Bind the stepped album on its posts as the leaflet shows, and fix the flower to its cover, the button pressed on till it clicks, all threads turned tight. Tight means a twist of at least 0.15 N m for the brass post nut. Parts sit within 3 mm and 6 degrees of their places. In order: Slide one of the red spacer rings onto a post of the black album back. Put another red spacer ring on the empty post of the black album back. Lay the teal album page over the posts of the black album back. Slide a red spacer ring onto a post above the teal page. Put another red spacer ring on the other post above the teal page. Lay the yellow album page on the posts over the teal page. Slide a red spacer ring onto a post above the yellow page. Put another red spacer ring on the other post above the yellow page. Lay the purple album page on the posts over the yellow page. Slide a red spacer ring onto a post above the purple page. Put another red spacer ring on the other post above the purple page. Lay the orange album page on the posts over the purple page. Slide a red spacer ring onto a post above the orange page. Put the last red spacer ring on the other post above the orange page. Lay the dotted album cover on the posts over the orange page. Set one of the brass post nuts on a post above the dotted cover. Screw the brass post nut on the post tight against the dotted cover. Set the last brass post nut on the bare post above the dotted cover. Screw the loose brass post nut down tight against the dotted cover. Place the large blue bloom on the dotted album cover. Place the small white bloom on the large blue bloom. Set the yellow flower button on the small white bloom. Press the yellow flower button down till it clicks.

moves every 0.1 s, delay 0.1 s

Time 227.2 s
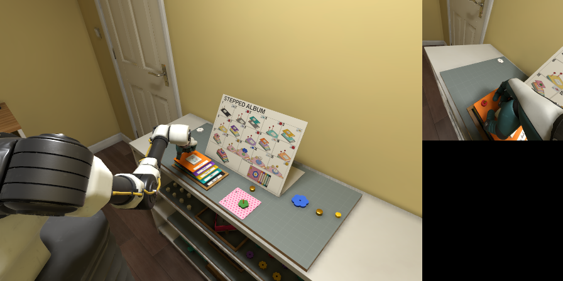C534 R451678476475596508529500596011t518529606i517565608m507543574r490540565l478539559e436627372

R540500460499500496500
R543501458498500495500
R543503457498500494500
R543503457498500494500
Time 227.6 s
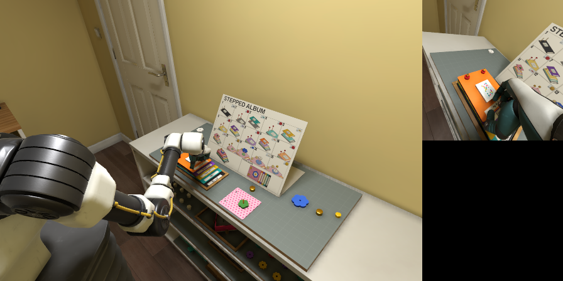C534 R468678459482598506529499596011t518529606i517565608m507543574r490540566l478539559e445636358

R543503457498499494500
R543502458499499494500
R543503458499500494500
R543503457498500494500
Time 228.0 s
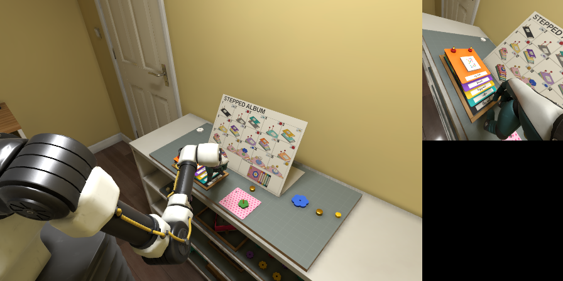C534 R486680440490599504528499596011t518529606i517565608m507543574r490540566l478539559e458640341

R542503459498500495500
R539502462499500496500
R535502466499500496500
R529501471499500497500
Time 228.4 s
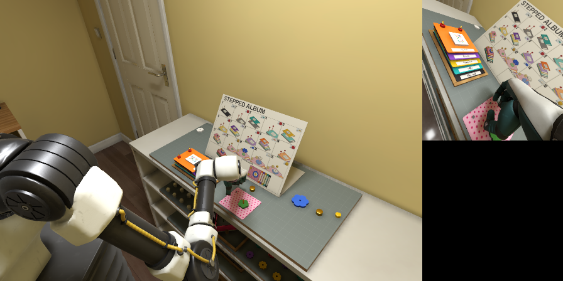C534 R503682423497600502528499596011t518529606i517565608m507543574r490540566l478539559e474637323

R521500478499500498500
R515500485
R509500491
R504499496
